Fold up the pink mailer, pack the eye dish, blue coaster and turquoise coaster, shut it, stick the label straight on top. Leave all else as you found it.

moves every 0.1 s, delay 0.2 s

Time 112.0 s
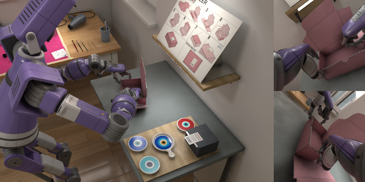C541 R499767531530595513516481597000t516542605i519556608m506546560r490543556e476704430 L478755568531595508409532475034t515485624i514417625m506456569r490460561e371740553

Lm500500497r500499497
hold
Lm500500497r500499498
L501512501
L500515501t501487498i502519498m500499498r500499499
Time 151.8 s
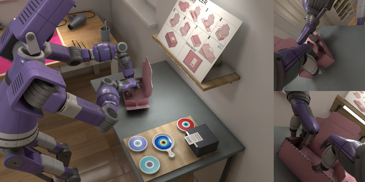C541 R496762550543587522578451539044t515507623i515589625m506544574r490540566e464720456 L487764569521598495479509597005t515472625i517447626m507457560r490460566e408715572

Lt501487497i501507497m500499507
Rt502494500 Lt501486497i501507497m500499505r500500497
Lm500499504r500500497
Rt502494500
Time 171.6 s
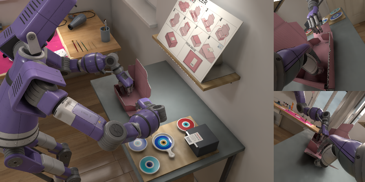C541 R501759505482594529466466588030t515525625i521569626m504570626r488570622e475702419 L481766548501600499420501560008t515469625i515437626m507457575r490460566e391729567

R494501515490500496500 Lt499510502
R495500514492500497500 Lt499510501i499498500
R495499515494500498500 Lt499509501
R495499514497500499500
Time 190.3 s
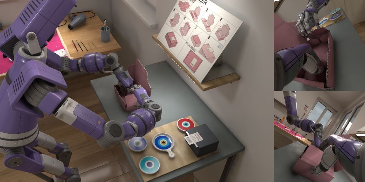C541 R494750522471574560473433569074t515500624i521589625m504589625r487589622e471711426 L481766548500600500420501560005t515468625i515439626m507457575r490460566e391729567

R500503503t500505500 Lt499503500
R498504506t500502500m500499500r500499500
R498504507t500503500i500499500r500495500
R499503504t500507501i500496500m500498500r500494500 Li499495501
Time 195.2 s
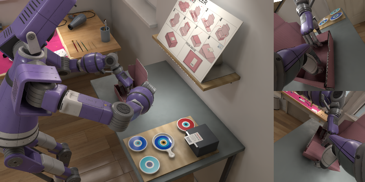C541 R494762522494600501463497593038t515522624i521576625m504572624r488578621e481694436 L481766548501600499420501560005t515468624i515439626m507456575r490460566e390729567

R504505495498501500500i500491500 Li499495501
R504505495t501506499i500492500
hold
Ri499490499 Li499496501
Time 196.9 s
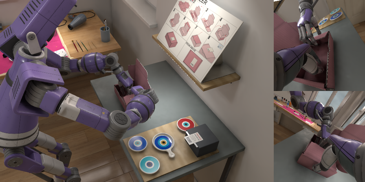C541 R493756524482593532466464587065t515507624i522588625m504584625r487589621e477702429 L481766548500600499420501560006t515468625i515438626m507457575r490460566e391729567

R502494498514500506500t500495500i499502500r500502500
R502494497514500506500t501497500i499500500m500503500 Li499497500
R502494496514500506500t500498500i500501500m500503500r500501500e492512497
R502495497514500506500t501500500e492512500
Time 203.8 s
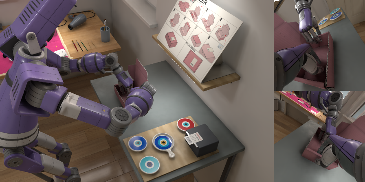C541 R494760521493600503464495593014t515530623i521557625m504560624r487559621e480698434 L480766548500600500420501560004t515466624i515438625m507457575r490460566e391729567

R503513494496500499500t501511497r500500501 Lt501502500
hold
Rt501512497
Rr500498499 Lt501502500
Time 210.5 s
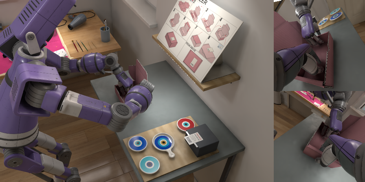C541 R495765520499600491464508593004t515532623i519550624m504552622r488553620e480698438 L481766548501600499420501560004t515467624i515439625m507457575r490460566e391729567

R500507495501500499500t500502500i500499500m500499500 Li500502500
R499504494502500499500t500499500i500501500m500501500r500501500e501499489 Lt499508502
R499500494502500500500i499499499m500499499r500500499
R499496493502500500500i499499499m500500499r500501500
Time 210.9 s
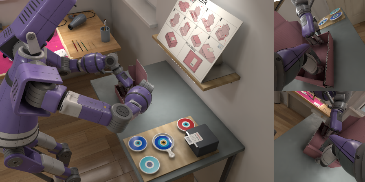C541 R495765520500600493464507593006t515532624i519553625m504553623r487554621e480698436 L481766548500600499420501560004t515467624i516440625m507457575r490460566e391729567

R499491494503500500500t500499500i500499499m500500499r500501500
R500475495505501501500t500493500i500507500m500506499r500508500 Li500499500
R502460495508503502500t500496500i501506498m500504499r500506500
R505458489511506503500t500493501i501513498m500511500r500512500 Lt498509501
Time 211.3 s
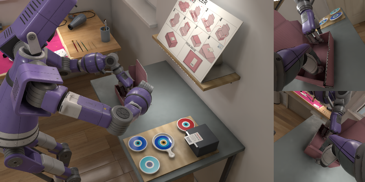C541 R494760518500600498465502593013t515530623i519558626m503558624r487559621e480697431 L481766548500600499420501560003t516467624i516441625m507457575r490460566e391729567

R508468481512509504500t500498501i502507499m500508501r500505500
R510481474512511504500t500493501i501509501m501510502r500508500 Li500498500
R512489471513512504500t500497500i501503501m501504501r500504500e485496457
R512493469513513503500t500495500i500506501m500505501r500506500 Li499497501
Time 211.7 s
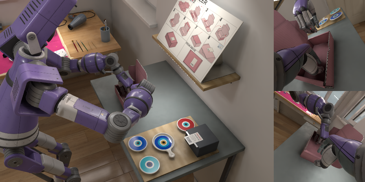C541 R497745512497599514476486596030t515524624i521569625m504569625r487568621e478693416 L481766548500600499420501560004t516467624i516441625m507457575r490460566e391729567

R512493470512512503500
R507497481507507502500i500503500m500503500 Lt497509502
Li499496501
R501501501
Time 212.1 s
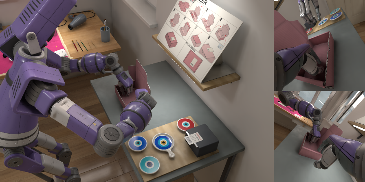C541 R501742501497595530491470595040t515519624i521574625m504574625r487574621e471692402 L481766548500600499420501560004t515467624i516441625m507457575r490460566e391729567

hold
Li499495501
Rt501497501i500505501m500496498
Rt500487502i498515502m500483488r501488495
Rt500478501i496523501m501471468r502473479 Li499494502
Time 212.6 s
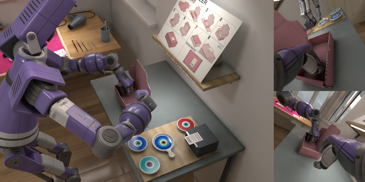C541 R501742501497595530491470595040t515519624i521574625m504574625r487574621e471692402 L481766548500600499420501560004t515467624i516440625m507457575r490460566e391729567

Rt500474498i495522498m502475458r503467455
Rt500481496i496516496m502488464r501480457
Rt500490497m501498485r501493471 Li499493502
Rt500496499m500499494r500501488
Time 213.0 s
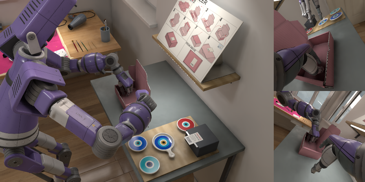C541 R501742501497595530491470595062t515494625i516599626m506544587r489541587e471692402 L481766548501600499420501560004t515467624i516441625m507457575r490460566e391729567

Rm500500497r500500494 Lt496508503i498492502
hold
Li498491501
Rt500501500i500499500 Lt497510501
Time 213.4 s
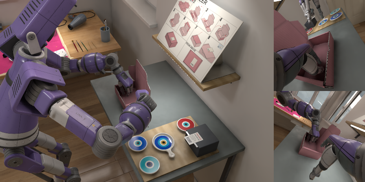C541 R501742501497595530491470595070t515488623i515603625m506544575r490540567e471692402 L481766548501600499420501560004t515467625i515440626m507457575r490460566e391729567

R509505498503500501500
R518510493507499501500t500509502i500491502m500500499r500500499 Li499497500
R525514490510498502500t500507501i500500499 Lt497510501i499498500
R526513491510498501500t500508501i500501499 Li500499500
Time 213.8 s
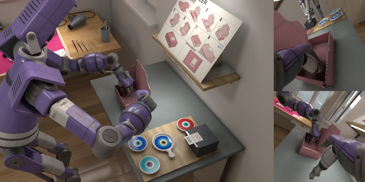C541 R503743501497595532491468594067t515489623i515598626m506544575r490540566e470694402 L481766548500600499420501560006t515467625i515435626m507456575r490460566e391729567

R527512495510498501500t500505500i500505498
R527511502509498501500t500505500i500503498m500500501 Li500500501
R526509510507499501500t500505500i500498498
R525506516506499501500t500505500i500498498 Li500501500
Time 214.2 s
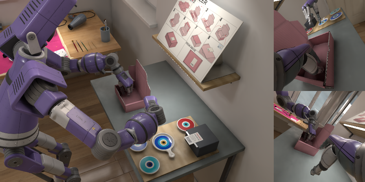C541 R514748498494589546489454588055t515499624i515593627m506544574r490540566e470702409 L481766548500600499420501560007t515468624i515435626m507456575r490460566e391729567

R520504520504500500500t500504500i500509498
R515503523504500500500t500506500i500502500m500500499 Lt497508501i500501500
R505502524t500515500i500488501m500500497r500500498e506501521
R494501525t500501500i500497500m500499500r500500501e503501510 Lt497508501i500502500
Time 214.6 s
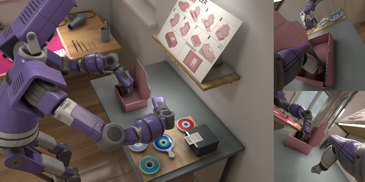C541 R522750504492585553488447584051t515504624i515598626m506544575r490540566e473706422 L481766548501600499420501560007t515468625i515436626m507457575r490460566e391729567

R485501515i500499498m500500501 Lt497507501i500502500
R480502503t500497500i500505499r500500501
R479502495t501512499i501492501m500500498r500501498 Lt497506501i500502500
R478501498500501500500t501525497i501480501m500500497r500500497 Li500503500
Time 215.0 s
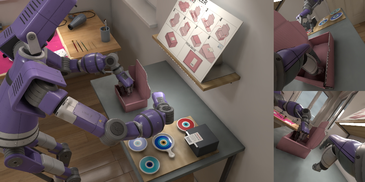C541 R519750512492584554488446583044t515508625i515591626m506543574r490540566e473707422 L481766548501600499420501560007t515469624i515437626m507457575r490460566e391729567

R478499503500505500500t501525496i501477499m500500497r500500497 Lt497505501i500503499
R478497508500510500500t500486500i500508498m500500499r501500500
R480494511500513500500t499477502i500515498m500500502r500500503 Lt498503500i500501499
R482492515500514500500i500520498r500500503e499489483
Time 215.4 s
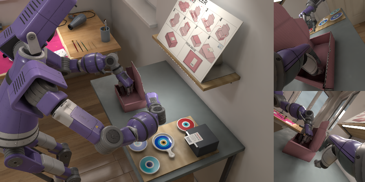C541 R510750512495584554493446584012t516531622i515572627m506544571r490540563e469707412 L481766548501600499420501560007t514470625i515439626m507457575r490460566e391729567

R485491520500514501500i501512498m500500503e506484491 Lt498502501
R489492523500513500500t500498500i502509499e513478500 Li500499500
R496497511500505500500i501504499 Lt498501501
R503503493500494500500i501500500
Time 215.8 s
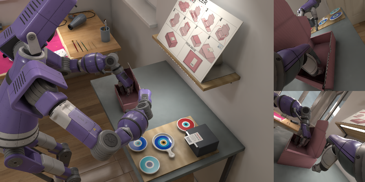C541 R504747518505584554510446584046t515506624i515592624m506544574r490540566e470701408 L481766548500600500420500560007t515470624i516440625m507457575r490460566e391729567

R510510482500487500500i501498500 Lt497502500
R515511481501484499500i500496501 Li500499501
R520510485501485500500i500495501
R522508488500486500500i500494501 Li499498501
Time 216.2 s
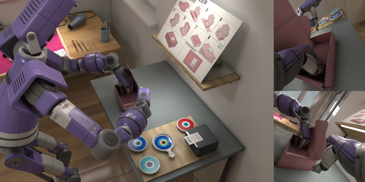C541 R506748515501584554503446584048t515506624i516594624m506544575r490540566e468707410 L480766548500600500420500560006t515469624i516440625m507457575r490460566e391729567

R519503486500490500500i500494501 Lt496500501
R513498482i500496501 Lt497500501i499497501
R501495474i500498501 Li499496501
R489494469i500501500 Lt497500500
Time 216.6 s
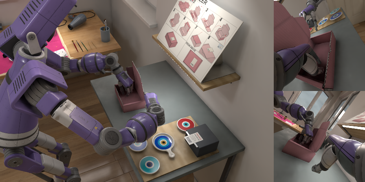C541 R513750509492584554489445583044t515506624i515588625m506544575r490540566e470708415 L480766548500600499420500560005t515469624i516440625m507457575r490460566e391729567

R487495475i500501500
R494498489
Li499496500
hold
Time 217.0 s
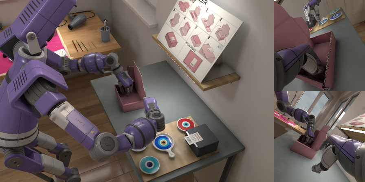C541 R509747498493584554489445583044t515506624i515587626m506544575r490540566e466706405 L480766548500600500420500560005t515468625i516440625m507457575r490460566e391729567

Li499496501
R511503504500502500500 L502506497500501500500i499496501
R526507509500505500500e510501519 L507498493
R529507516500505500500e512502525 L513495488500496500500
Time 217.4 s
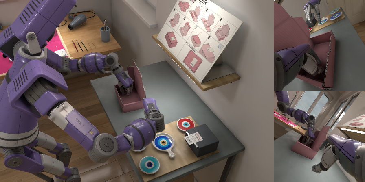C541 R510748498492584554489445583044t515506624i515587626m506544575r490540566e466706406 L480766548500600500420500560005t515468624i515439625m507457575r490460566e391729567

R520505521 L518495486500488499500t500498500i499499500
R504504522 L515502487500485499500t502499500i500502500
R494501519 L511509490500487499500i500503500
R491501513 L507515494500492500500
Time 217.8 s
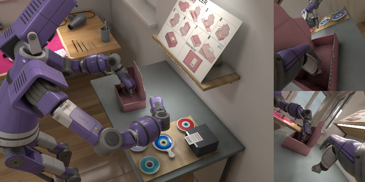C541 R519750505495584555493445583044t515506624i515587626m506544575r490540566e471707416 L486765544500600500415500552007t513468625i515436626m507456575r490460566e395730563

L503516497
R496503500 L500518499t502496499
R492503498 Li500499500
R488502497 L498518500t503493499
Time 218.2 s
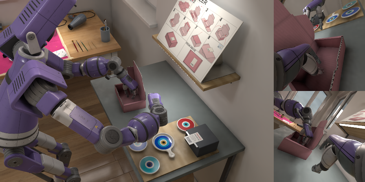C541 R516750509495584554493445583044t515506624i515587626m506544575r490540566e470708416 L489766542500600500410500543009t513472625i515440626m507457575r490460566e396731560

R486501497 Lt503491499i500498500
R486501500 L497518500t503490499
R486500502 Lt503489498
R486499505 Lt504489498i500498500
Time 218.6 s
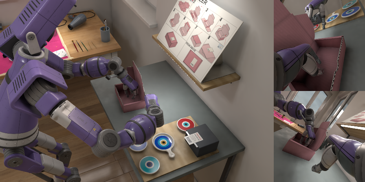C541 R511750508496584554493445583044t515506624i515587626m506544575r490540566e467708411 L489766542500600501410500543010t514473625i516440625m507457575r490460566e396731560

R486498508 Lt504488498
R487497511 Li499498500
R490496513i502504500e503496500 Lt504487498
R492495515i502506500 Lt504487498
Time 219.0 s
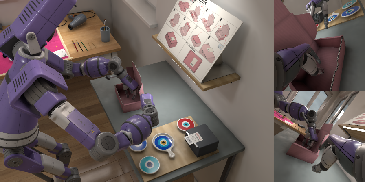C541 R505750510496584554494445584042t515506624i514583626m506544575r490540566e466708409 L488766542500600501410499544009t514472625i516438625m507457575r490460566e396731560

R496494516i502507499 Lt505486498
R499495517i502508499 Lt505486497
R503496517i501508499 Lt505485497i500500501
R508497516i500508500 Lt505485496
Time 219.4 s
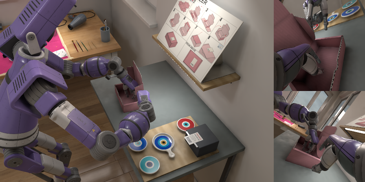C541 R502748515496584554493445584042t515506624i516584625m506544575r490540566e468707411 L488766542499600501410499543009t514471625i515438625m507456575r490460566e396731560

R512499513 Li500501500
R515500511i499506500 Lt505484496
R517501508
R514501505 Lt505485496
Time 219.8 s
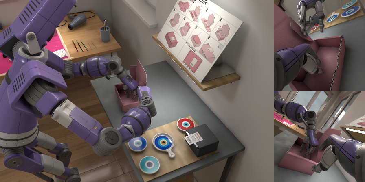C541 R504747520495584554493445583045t515506624i516589625m506544575r490540566e470708416 L488766542500600501410500544007t515470625i515438625m507457575r490460566e396731560

Ri498503499 Lt504485496
R498501497i498501499
R489502491 Li500501501
R487504485i498499500
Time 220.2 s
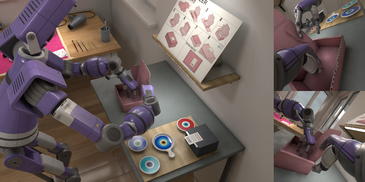C541 R508746522495584555493445583046t515506624i516591625m506544575r490540566e471708418 L489766542500600501410500544004t515467624i515439625m507457575r490460566e396731560

R492506481i499498501 Lt501497499
R499507480i499498501e494497485 Lt498509502i499495501
R507509480i500498500 Lt497511503i499494502
R514509482i501498500 Li498493502
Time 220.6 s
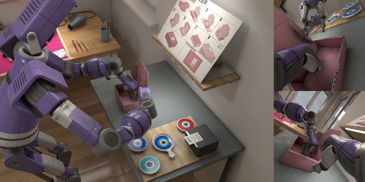C541 R503748515496584554493445583046t515506624i514590625m506544575r490540566e468708410 L490766542502600500410502543000t518457622i516444624m507457575r490460566e396731560

R516507484 Lt497508502i498492502
R513502482 Lt497509502
R506498477 Lt496511502i498490502
R495494473 Lt496512503i498490503
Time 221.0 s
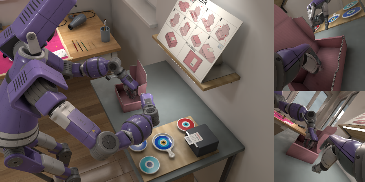C541 R508750508495584555493445583044t515506624i515588625m506544575r490540566e467708409 L490766542503600499410503543000t517461623i516443624m507457575r490460566e395731560

R487491471 Lt496513503i498489503
R487492478 Lt496514503i498488503
R494496490 Lt496515503i498487503
R499500499 Lt496516503i498487503
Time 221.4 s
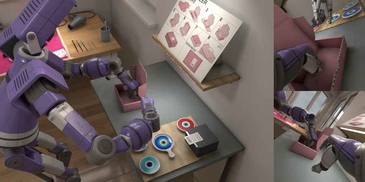C541 R505747496496584554493445583044t515506624i515588625m506544575r490540566e462704399 L489766542502600499410502543000t516462623i516443625m507457575r490460566e395731560

Lt496516503i498486503
Lt496517503
Rt500497500i500504499m500500501 Lt496518503i498485503
Rt500486499i501516496m499504512r500500509 Lt496518503i498484503
Rt499472494i503526492m498532537r498514535 Lt496518502
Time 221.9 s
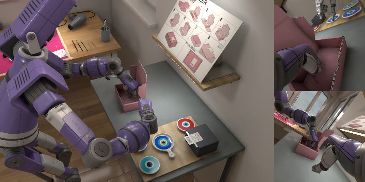C541 R504747495495584555493445583044t515506624i515588625m506544575r490540566e462704398 L489766542502600500410502543000t515464623i516442625m507457575r490460566e395731560

Rt500465485i505534485m498564537r497556547 Lt497518502i498484502
Rt500472484i505523488m499578518r496585529 Li498484502
Rt500484487i503516489m500554499r499570506 Lt498516503
Rt500494494r501535492 Lt499515503i498485502
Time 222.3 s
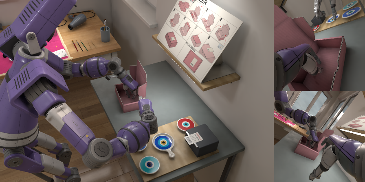C541 R504747495495584555493445583096t515474616i519619614m504587616r487571612e462704398 L489766541502600500410502543005t513468624i516440625m507457575r490460566e396731560

Rt500498497m500510495r501514492 Lt500515503i498485502
Rt500501501i500500501m500503500r501505498 Li498488501
R505499496497504502500t500501501i500500501m500502500 L493507501500500502500t501515502i498490501
R510497489493510503500t500504503i500497502m500498501r500497504e502481487 L490491501
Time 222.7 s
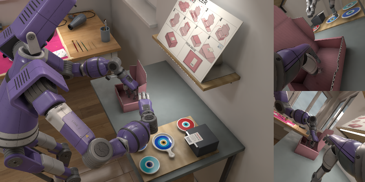C541 R504747495495584555493445583096t515464606i521629607m504628609r487627607e462704398 L489766541502600500410502543008t513469625i515435626m507456575r490460566e396731560

R513495484490513504500t500503503i500497503m500498503r500497502 L485472502t502512502i499495501
R513494481489513505500t500504503i500498501m500499500r500496503 L480453503t502500500i501503500
R513496481489513505500t500507505i500496503m500498501r500497502 L474453512499500499500t501491498i501508498
R515497480489514504500t500501502i500497503m500497503r500497503 L470459523498500497500t501489498i501509498
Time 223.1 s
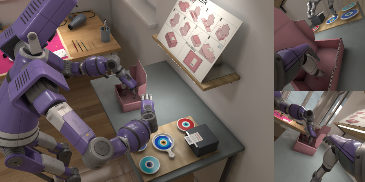C541 R508745490498589546507454589096t515467610i521627610m504627611r487626609e463696393 L485759542500600500410500543026t514483627i514426627m507456575r490460566e393730564

R516500479489514504500t500502502i500496503m500497504r500496503 L468469535497501496500e470496522
R517501477489513505500t500501501i500496504m500496504r500496503 L468476542497502494500t500499499i500500499
R518503474489513505500t500502501i500495504m500494504r500496503 L468480547496501494500i500498500
R520505473489514505500t500502502i500496504m500494504r500497502 L468481548496501493500
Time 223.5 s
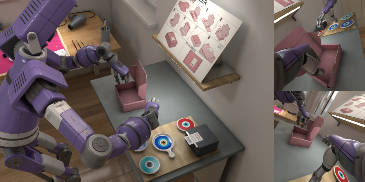C541 R514745481500595532526469591096t515471613i521623613m504624614r488621613e464688390 L473743552505600497410506543011t515472625i515435625m507457575r490460566e382728572

R520506473489514504500t500502502i500495504m500495504r500497502 L468481547496501493500
R520506472489514504500t500502501i500495503m500496503r500497502 L468482547497501493500
R520505472489513504500t500503501i500495502m500497502r500497502 L478487533498501496500
R520506473489513505500t500504502 L490495515
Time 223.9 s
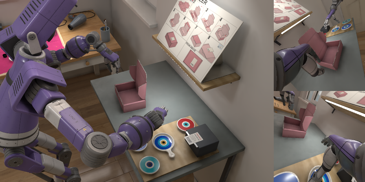C541 R522746470498598518545485588096t515474615i521617618m504617619r488617615e464684389 L461735571516598492412518544014t515473624i515433625m507457575r490460566e366724580

R515505481492510503500t500504503m500499501
Rt500504502i500498501m500498500 L501501500500500500500
R501501498t500498499i501502499m500499500 L500500500
Rt500501500
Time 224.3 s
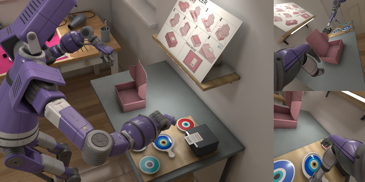C541 R529748460495600506559498580096t515478618i521613619m504615621r488615617e465683389 L457732577518598491413521544014t515474624i515433625m507457575r490460566e364723582

Rt500504502i500499500m500499501
Rt500511504i500495502m500497501
Rt500513504i500493503m500496501
R499500500t500497499i500502500m500502500 L500501499
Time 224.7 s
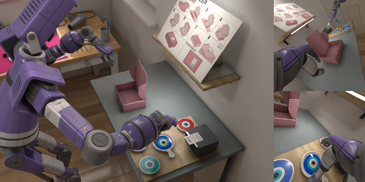C541 R529748460495600506559498580096t515481619i521613619m504613621r488615617e465683389 L457732577519598490413521544014t515474624i515433625m507457575r490460566e364723582

Ri500504499m500503499
R499501499
hold
hold
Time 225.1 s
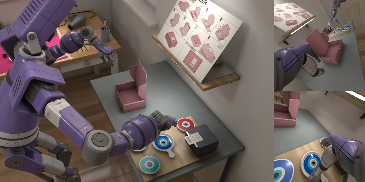C541 R529748460495600506559498581096t515482619i521613620m504614621r488615617e465683389 L457732577519598491413521544014t515474624i515433625m507457575r490460566e364723582

R501517498
R502533497e504508507
R501538498e504512509 L500501500
R501531499500500500500 Le502502498
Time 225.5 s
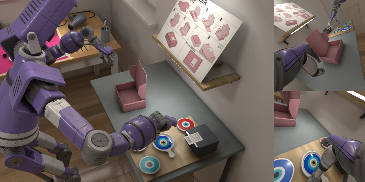C541 R529753459495600506559499581096t515480619i521614620m504614621r488615617e465685390 L457732577519598490413521544014t515474624i515433625m507457575r490460566e364723582

R499524499
R500517500
R500508500
hold
